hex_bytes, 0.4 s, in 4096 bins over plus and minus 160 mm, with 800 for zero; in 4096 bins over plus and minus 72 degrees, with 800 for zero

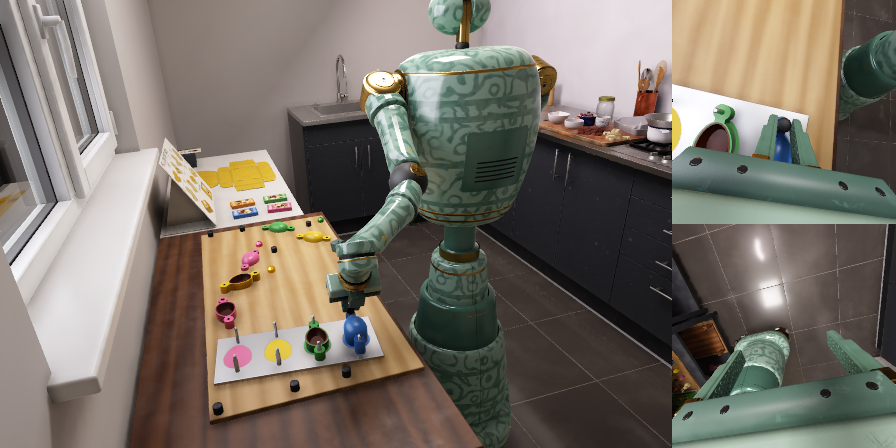R 503 591 1857, 0 100 0, 96 0 27, 110. L -6 616 924, -9 87 49, 98 0 18, 18. Base. Camera 695, -3 40 91, 100 6 0

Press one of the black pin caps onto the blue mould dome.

7FF8048018008008000007AD7FA89F7FE7F97FEEEC800800800
